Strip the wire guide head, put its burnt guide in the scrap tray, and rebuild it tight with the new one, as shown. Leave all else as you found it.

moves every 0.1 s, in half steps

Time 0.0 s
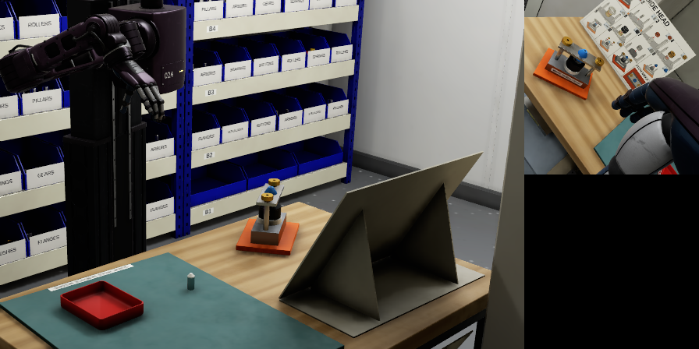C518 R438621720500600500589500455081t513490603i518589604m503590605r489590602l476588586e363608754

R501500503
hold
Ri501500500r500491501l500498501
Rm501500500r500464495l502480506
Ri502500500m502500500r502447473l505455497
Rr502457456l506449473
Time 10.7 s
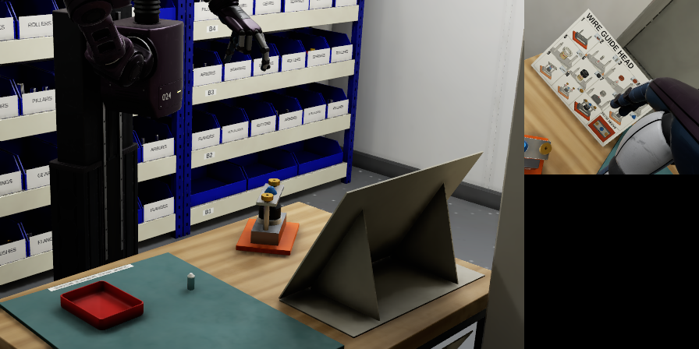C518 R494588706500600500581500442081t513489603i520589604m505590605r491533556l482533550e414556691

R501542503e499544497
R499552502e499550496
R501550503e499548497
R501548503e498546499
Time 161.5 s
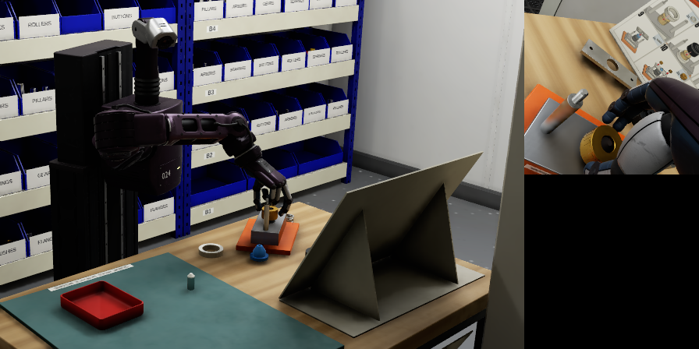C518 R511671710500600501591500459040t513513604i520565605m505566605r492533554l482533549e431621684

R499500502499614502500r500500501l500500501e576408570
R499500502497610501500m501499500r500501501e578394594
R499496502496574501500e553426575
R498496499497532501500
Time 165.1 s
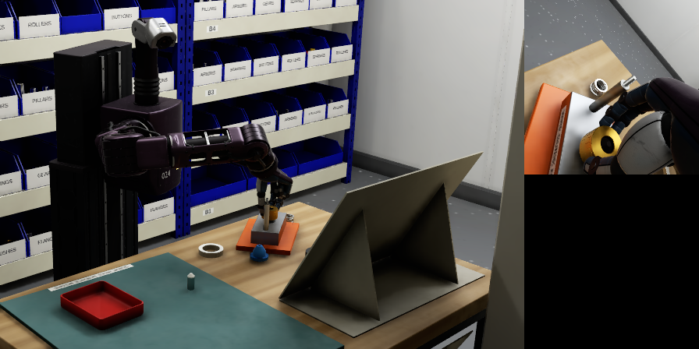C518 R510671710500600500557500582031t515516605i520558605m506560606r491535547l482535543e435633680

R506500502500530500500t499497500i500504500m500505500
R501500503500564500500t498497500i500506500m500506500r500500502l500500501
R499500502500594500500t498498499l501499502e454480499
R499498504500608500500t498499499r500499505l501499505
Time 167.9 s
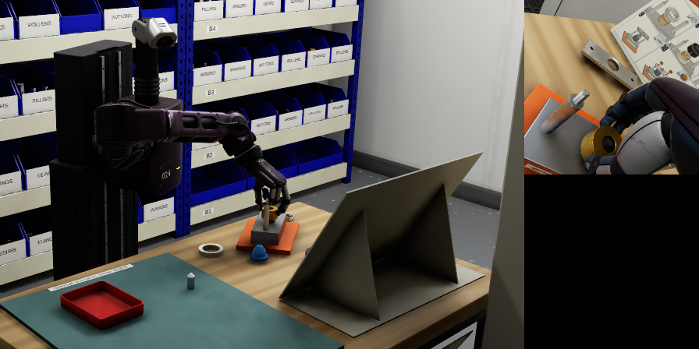C518 R511671710500600500597500477029t515518605i520558605m505560605r492534553l482533548e430619684

R501498503500392500500t498515496r500500498
R502498501501392498500t497515496r500500498l500500498e490558480
R502498501501394498500i499495499m501493498r500500498l500500498
R502498501501392498500
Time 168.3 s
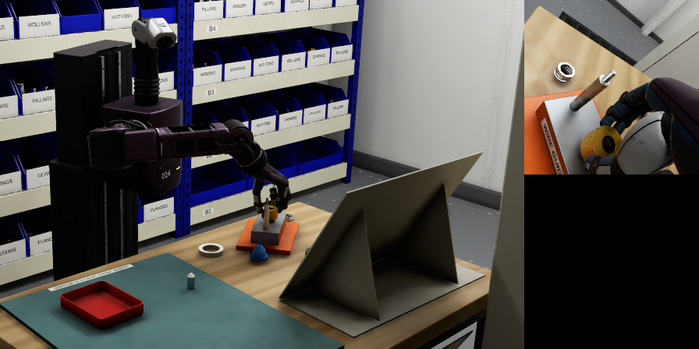C518 R510671710500600499586501551028t515518604i520558605m505560605r492534551l482533546e427630680

R504498501503390499500r500500498l500500498e554522501
R504498501503422499500
R506498502503464499500
R505498504500492500500t495516496r500501499l500501499
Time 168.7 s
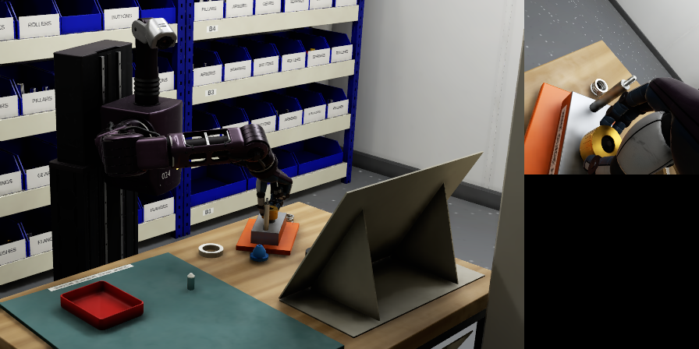C518 R510671710501600500555499583029t516517604i520558605m506559605r492534549l482533544e435633680

hold
R501500503
hold
Rt495516496r500501499l500501499
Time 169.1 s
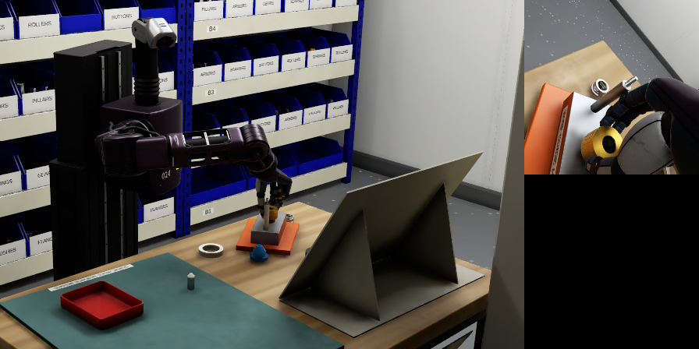C518 R510671710501600500555500584029t514518604i520558605m506560605r492534548l482534543e435633680

R504500501
Rt496515496i499496499
R506498502t498507499i500498500m500497499
R508498503500502500500t501500500i500501500m500501500r500499501l500499501
R508498503500510500500t500498500i500502500m500502500
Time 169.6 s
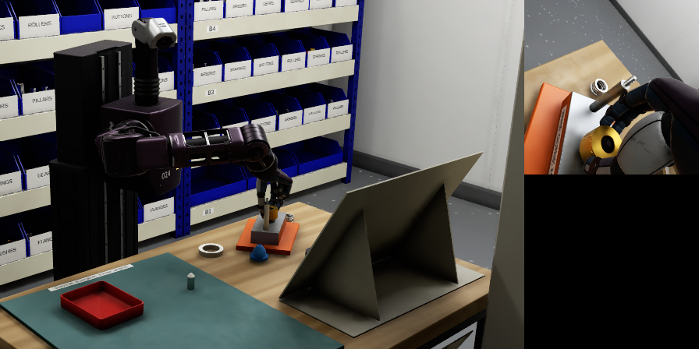C518 R510671710501600500556500583031t515516605i520559605m506560605r492535548l482534543e435633680

R506498502500522500500t499496500i500504500m500504500
R501498503499550502500i500504500m500504500
R499500502499584502500
R499498502500604500500i500502500m500502500e455472502
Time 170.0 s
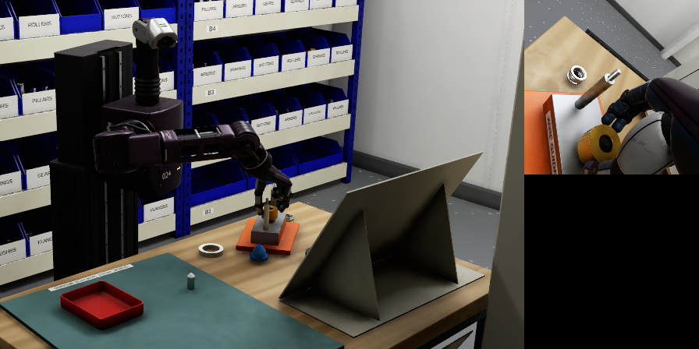C518 R511671709499600499586501551039t514513605i520563605m506565605r492534548l481534544e430632680

R499498504501608498500t499500500i500502500r500500503l501499502
R501498504501608498500r500499503l501499504
R501500503500612500500r500499503
R502498501500614500500i500501500r500499503e540448526
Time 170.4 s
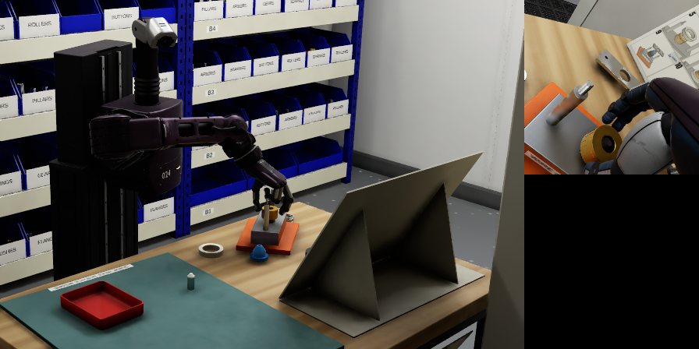C518 R511671710499600500597501476040t513512605i520565605m506566605r492533552l482533547e428624682

R502498501500614500500l500500501
R501498503500614500500l500500501e571418558
R499500502499612502500r500500501l500500501e580392590
R497498501497590501500r500500501l500500501e563404589
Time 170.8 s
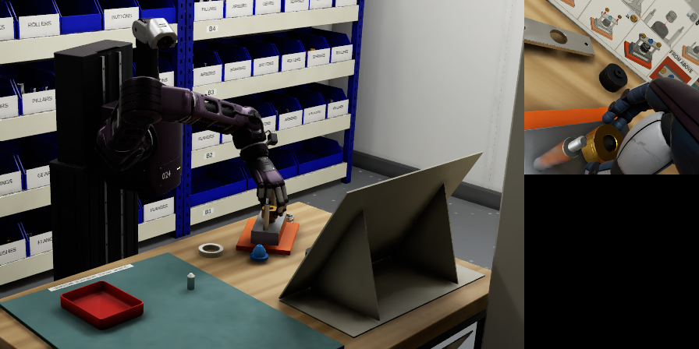C518 R511671710500600501551501414040t513512605i520565605m506566605r492533554l482533548e441608694

R497496501496548501500l500500502
R498498499498516499500r500501502
hold
hold
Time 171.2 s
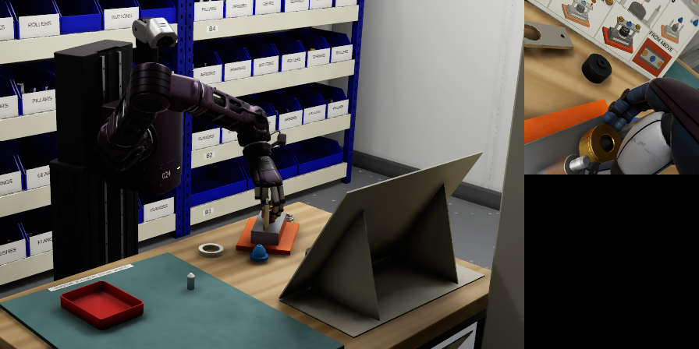C518 R511671709501600500540500408040t513512605i520565605m506566605r492534556l482533550e445602700

Rt500505500i500495500m500495500
R501498504499498502500
R499500502t500505500m500495500
R499500502500494500500t499505500i500496500m499500500
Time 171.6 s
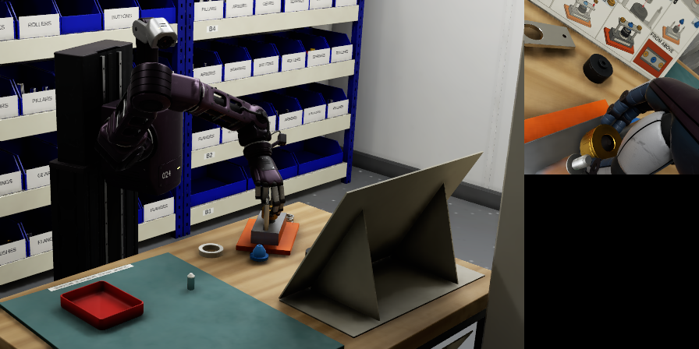C518 R511671709500600500541500409032t513516605i520561605m506561605r492534556l482533550e445602700

R499500502500486500500t499500500i500496500
R499498502500472500500t500503499i499500500m500498499
R499500502500440500500t500509498i499497499m500494498r499500498l500500499
R501500504500406500500t501513497i499496499m500493498l501500498e429560434
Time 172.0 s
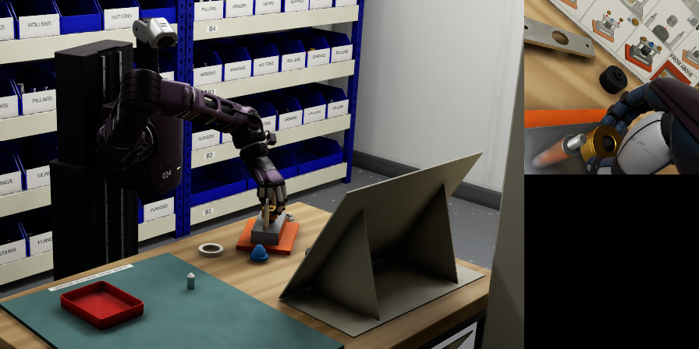C518 R511671710500600500567500426030t514518604i520560605m505561605r492534555l482533550e440605696

R501498504500390500500i500495499r500500497e425598420
R499498502501386498500t499513497i500495499m500493498l501500498
R500498500501390498500t499514497i499494499m500492498r500500498l501500498
R502498501501392498500t498515496r500500498l500500498e468566470
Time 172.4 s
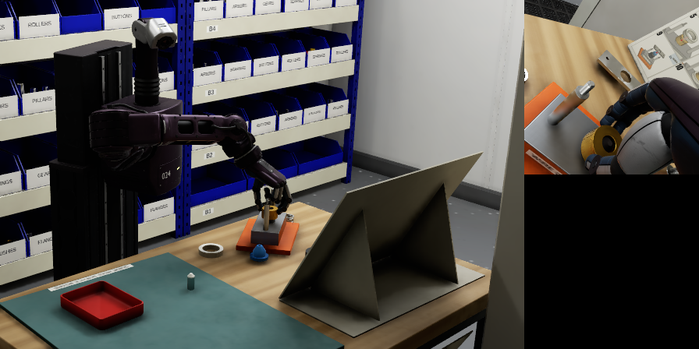C518 R511671710499600500600501497028t515518604i520558605m505560605r492534552l483533547e427622683

R502498501500392500500r500500498l500500498
R502498501500392500500r500500498l500500498
R504498501501390498500
R504498501503392499500t497515496i500495499r500500498l500500498
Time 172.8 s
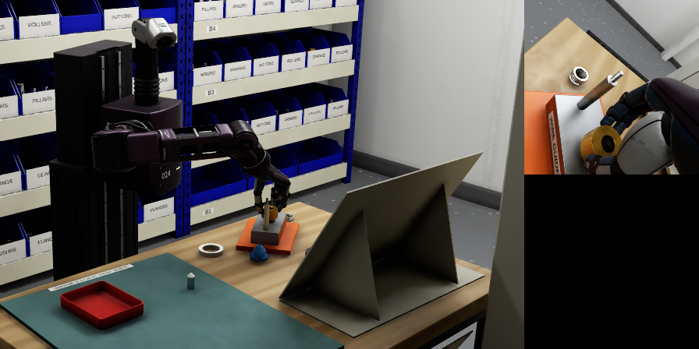C518 R510671710500600499574500568028t516518604i520558605m505559605r492533550l482533545e429631680

R504498501503424499500e545510504
R505498504502466501500
R505498504500492500500t495516496m500494498r500501499l500501499
hold
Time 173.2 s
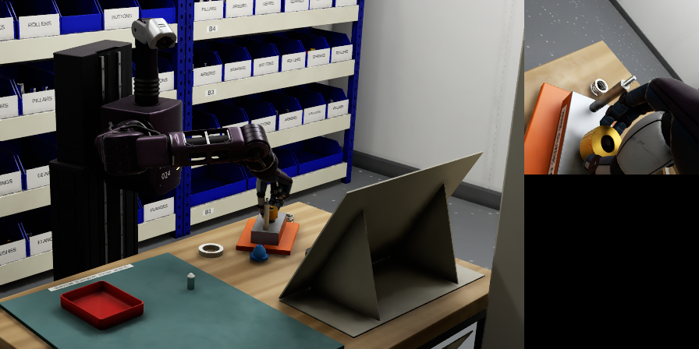C518 R510670710501600500555500584028t516518604i520558605m505559605r492534548l482534543e435633680

hold
R501500503
Rt494515496r499501499l500501500
hold
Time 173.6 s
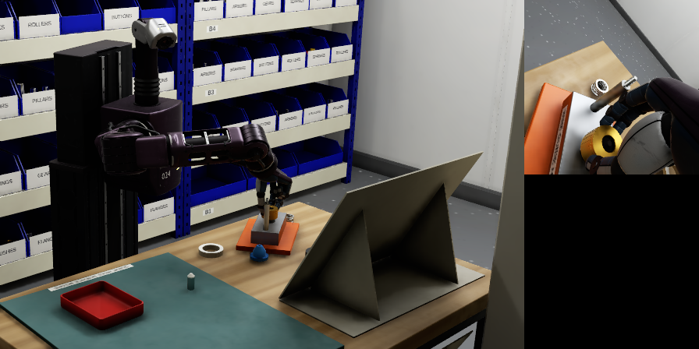C518 R510671710501600500555500584028t514518604i520558605m505560605r492535548l482535543e434633680

hold
hold
R506498502t498507499i500498500m500497500
R508498503499504502500t500499500i500501500m500501500
R507498504499516502500t500498500i500502500m500502500
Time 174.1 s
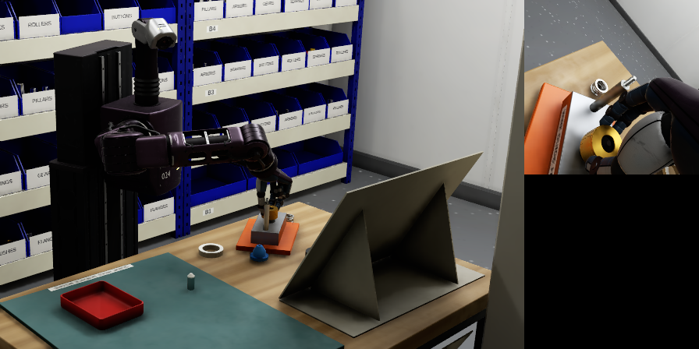C518 R510670709501600500555500583030t514517604i521559605m505561605r491535547l482535543e435633680

R505498504500532500500t500496500i500504500m500504500
R501500503500564500500i500504500m500504500
R499500502500594500500e451476501
R499498504500606500500
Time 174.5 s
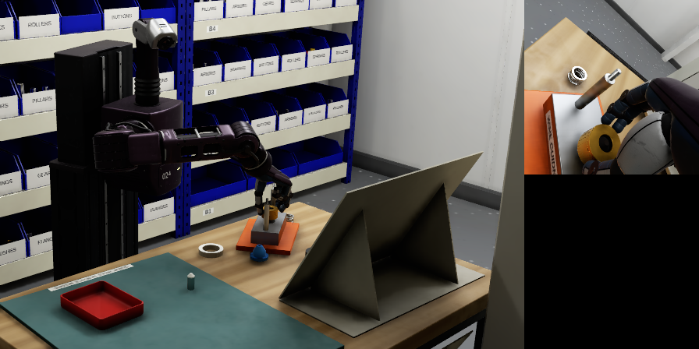C518 R511671709500600499585500553038t514513604i520563605m505565605r491535547l482535543e428630680

R499496504500604500500i500501500r500500501
R501498503502604501500t499500500i500502500r500498502l500500501
R501500503501608498500r500499505l500498505
R501500503501612498500m500501500l500499503e545446530
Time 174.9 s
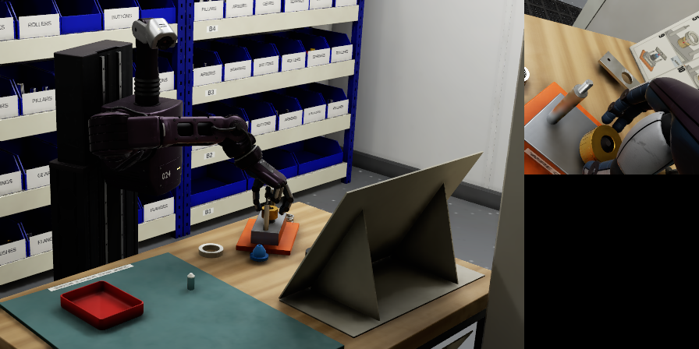C518 R511671710500600500598500480039t514513604i520565605m505565605r491534550l482534545e428622683

R502498501500614500500t499500500r500500503l501498503
R501498503499612502500r500500502l501499502e577420561
R499500502499612502500l501499502e581398592
R497498501497584501500r500500502e560418585
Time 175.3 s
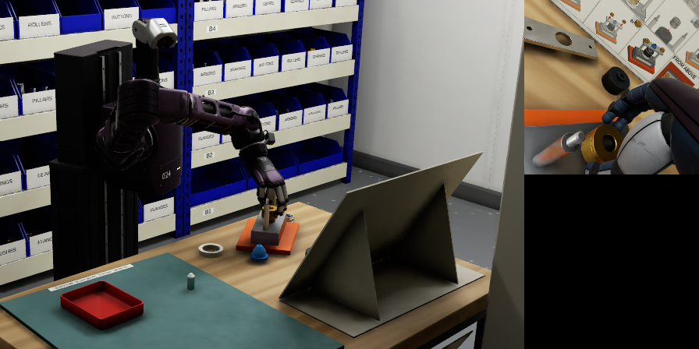C518 R511671710500600501555501416040t513513604i520565605m505566605r491534553l482532548e442606695

R498496499496542501500l500500501
R498498499r500500502l500500501
Rr500500501
hold
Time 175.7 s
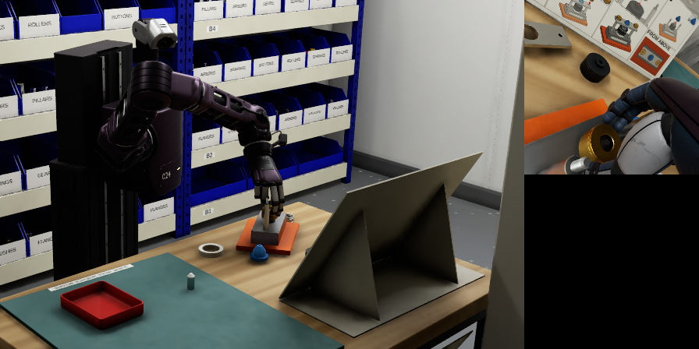C518 R511670709500600500538500408040t513513604i520565605m505566605r491534555l482532550e446601701

hold
Rt500505500i499495500m500495500
R499500502500498500500
R499500502500496500500t500505500i500495500m500495500
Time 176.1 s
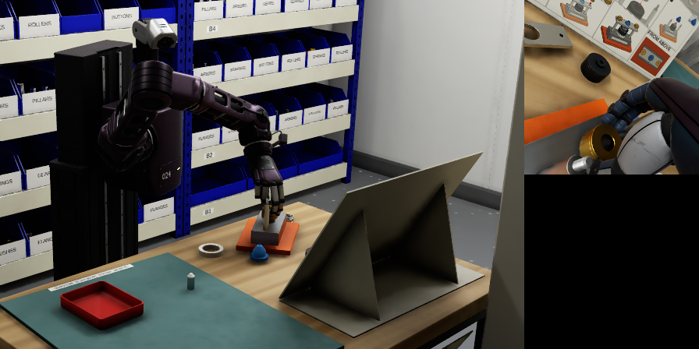C518 R511670709500600500539500408033t513516604i520562605m505562605r491534555l482532550e446601701

R499500502500494500500t500504500i500496500m500495500
R501498503500486500500t499500500i500501500m500499500
R501498503500472500500t500506499i499498500m500497499r500500499
R499498504502438501500t501513497i499495499m500495498r500500497l501501498
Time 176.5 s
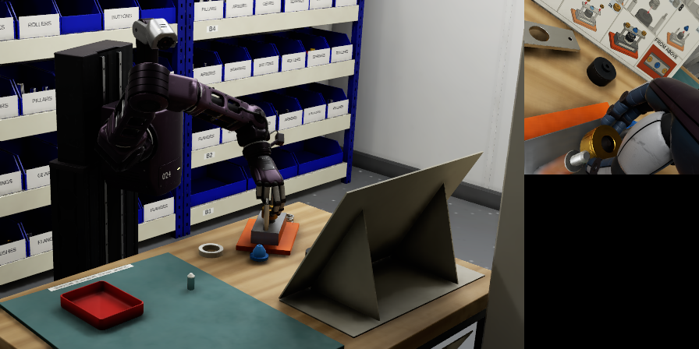C518 R511670709500600500549500413031t513517605i520561605m505561605r491534555l482532550e443602699

R499498504502406501500t501517496i499492498m500493497e429562430
R499498502501390498500t500515496l501500498e423600415
R499498502501388498500t500516496i500492498m500491497r500500498l500500498
R500496500501388498500t499516496r500500498
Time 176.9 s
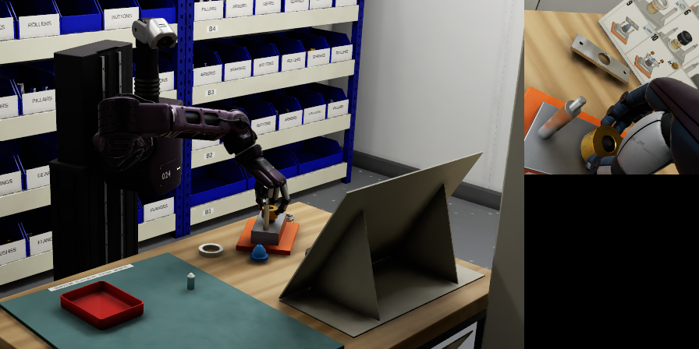C518 R511670710499600500594501467028t514519604i520559605m505560605r491534552l483533547e430618685

R501496503501390498500m500492498r500500498l500500498e468566470
R501496503501392498500r500500498
R502496501501392498500r500500498l500501498
R504496501500390500500
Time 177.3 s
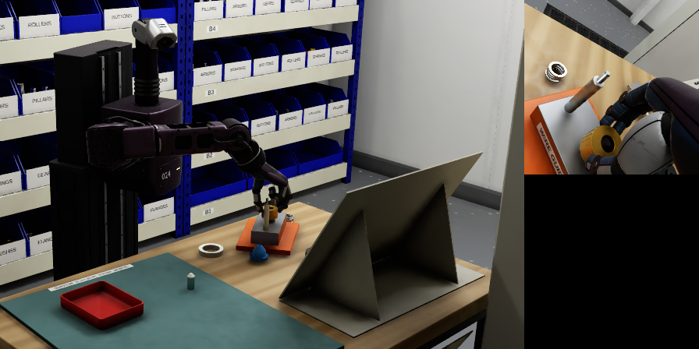C518 R510670710500600500591500542028t514518604i520558605m505560605r492534550l482533545e427629680

R503496503500390500500
R503498505503422499500r500501498l500501499e545508504
R503498505503464499500
R503496505502492501500
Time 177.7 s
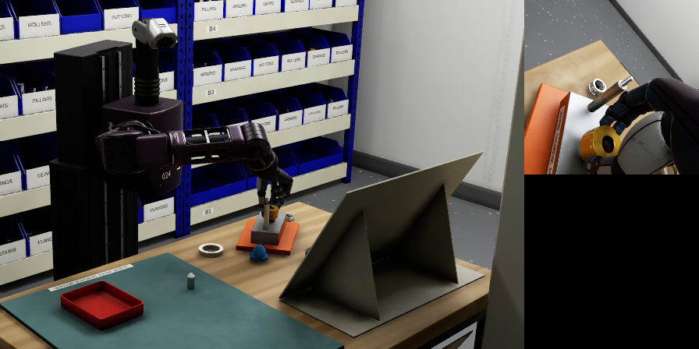C518 R510670709501600500555500583028t514518604i520558605m505560605r492534548l482535544e434632680

hold
hold
R503500505r500501499l500500499
R503504505
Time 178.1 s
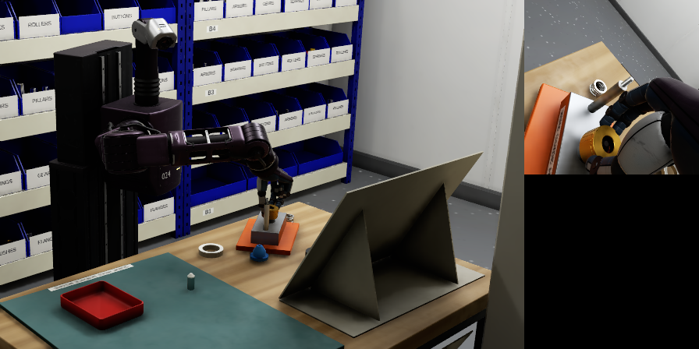C518 R510670709501600500555499584028t514518604i520558605m505560605r492535547l482535543e435632681

hold
hold
hold
R501500503500500500500
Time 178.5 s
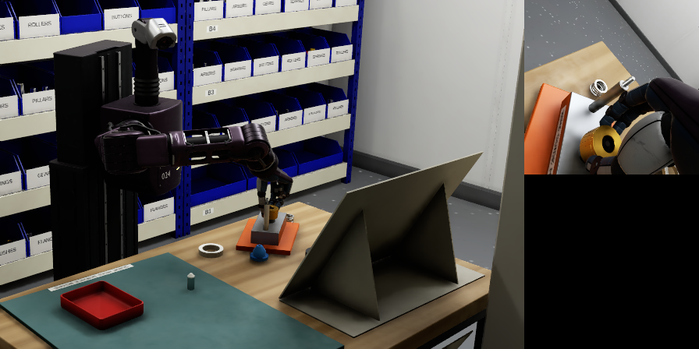C518 R510670710501600500555499584028t514518604i520558605m505560605r492535547l481535542e435632680

hold
hold
hold
R503500503499502502500t499510498i499496500m500495499
R505502504499506502500t500502500i500499500m500499500
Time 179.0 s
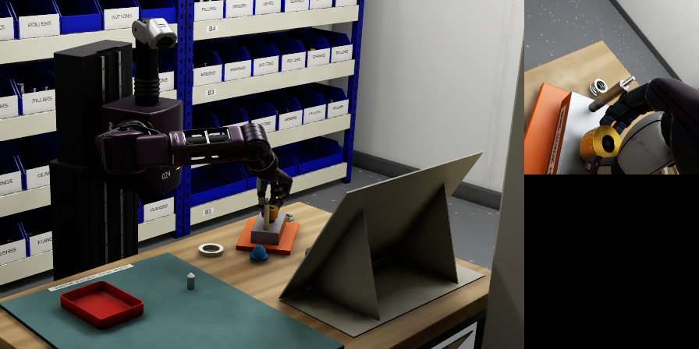C518 R510670709501600500555500583029t514518604i520559605m505560605r492535547l481535542e435632680

R505502504501516503500t500498500i500502500m500502500
R503502503502530501500t500497500i500504500m500504500
R501500503499562502500t499497500i500505500m500505500
R499498504499592502500e453476501
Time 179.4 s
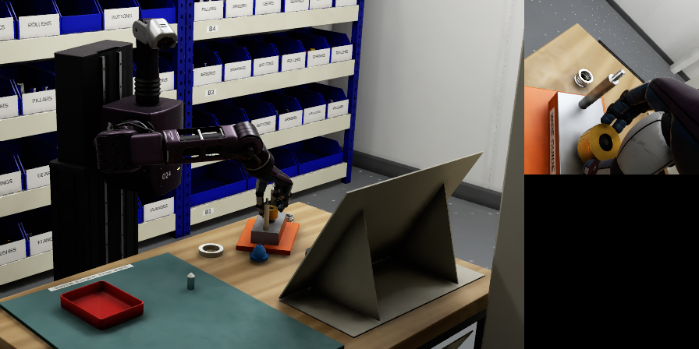C518 R511671709499600499579501561037t514514605i521563605m505564605r492535547l481535542e431631680

R499498504500604500500
R499498504501604498500i500501500r500500501l500499503
R501498503501604498500t499500500i500501500r500499505
R501498503500606500500r500499504l501499505
